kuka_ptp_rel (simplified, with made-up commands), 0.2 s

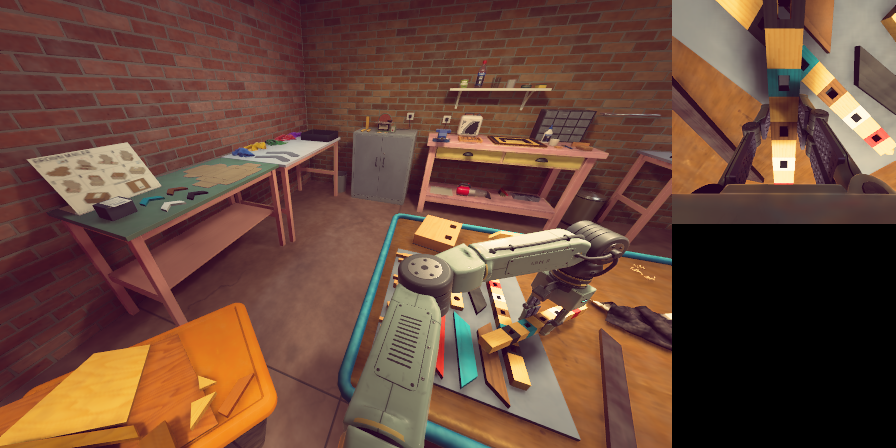R joints 13 91 81 65 -89 -100 -14, 671 -455 71, -3 1 -100, 90 44 -2, 31. Torso joints 609. Base. Head 7 31. Camera 246 11 582, 85 11 -52, 13 -99 0

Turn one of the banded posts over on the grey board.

PTP_REL {A1 0.46, A2 0.05, A3 -0.42, A4 -1.34, A5 -0.13, A6 -0.68, A7 8.95}
GRIP(0.3)
SET_torso({t1 -1.7})
